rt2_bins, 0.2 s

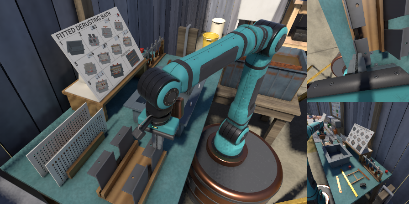R 265 581 140, 0 -1 -100, 99 12 0, 4. Base. Camera 84 910 639, 39 -65 -65, -86 -52 0

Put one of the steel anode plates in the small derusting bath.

0 129 126 163 128 128 128 255 128 128 128
